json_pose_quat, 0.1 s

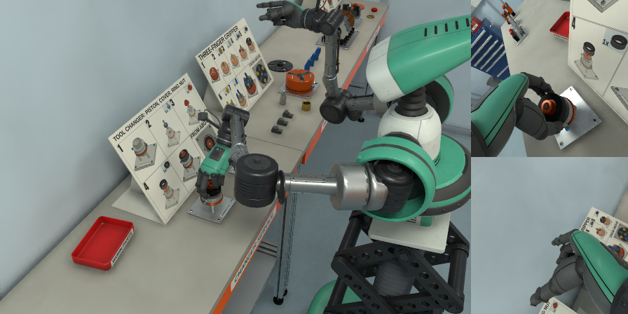R 550 -222 469, 88 46 -8, 46 -89 -3, 72, tips 15 -12 123, 15 106 124, 6 44 75, -10 40 66, -21 39 60. L 525 177 82, 1 0 -100, -12 -99 0, 50, tips 15 -14 124, 24 -79 126, 5 -79 125, -10 -43 56, -22 -42 51. Base. Camera 16 1073 966, 35 -72 -60, -90 -43 0
{"right": {"position": [0.550, -0.222, 0.469], "rotation": [0.170, -0.717, -0.164, -0.656], "gripper": 0.072, "thumb": [0.015, -0.012, 0.123], "index": [0.015, 0.106, 0.124], "middle": [0.006, 0.044, 0.075], "ring": [-0.010, 0.040, 0.066], "little": [-0.021, 0.039, 0.060]}, "left": {"position": [0.525, 0.177, 0.082], "rotation": [0.000, -0.998, 0.061, -0.007], "gripper": 0.050, "thumb": [0.015, -0.014, 0.124], "index": [0.024, -0.079, 0.126], "middle": [0.005, -0.079, 0.125], "ring": [-0.010, -0.043, 0.056], "little": [-0.022, -0.042, 0.051]}, "base": [0.000, 0.000, 0.000]}

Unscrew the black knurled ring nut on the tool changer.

{"right": {"gripper": 0.071, "middle": [0.006, 0.044, 0.074], "ring": [-0.010, 0.040, 0.067]}, "left": {"position": [0.526, 0.177, 0.084], "rotation": [0.004, -0.997, 0.082, -0.004], "gripper": 0.036, "thumb": [0.015, -0.023, 0.123], "index": [0.023, -0.074, 0.124], "middle": [0.005, -0.074, 0.124]}}
